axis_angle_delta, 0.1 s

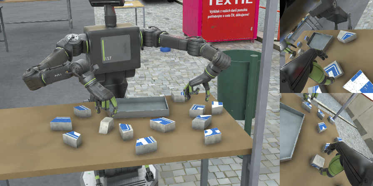R 514 -172 86, -1 -1 -100, 69 73 -1, 56, tips 15 11 124, 23 82 125, 6 82 126, -10 40 66, -21 39 59. L 530 270 87, -1 1 -100, 68 74 0, 72, tips 15 -4 124, 24 -90 125, 6 -90 125, -10 -40 66, -21 -39 60. Base. Camera 1871 -469 705, -88 30 -36, 33 94 -3

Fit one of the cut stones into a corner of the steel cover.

right position: 0.0 0.1 -1.4; gripper: 5.6; thumb: 0.0 0.0 0.0; index: 0.0 0.0 0.0; middle: 0.0 -0.1 0.0; ring: 0.0 0.0 0.0; little: 0.0 0.0 0.0
left position: 0.0 0.0 0.0; gripper: 7.2; thumb: 0.0 0.0 0.0; index: 0.0 0.0 0.0; middle: 0.1 0.0 0.0; ring: 0.0 0.0 0.0; little: 0.0 0.0 0.0
base: 0.0 0.0 0.0
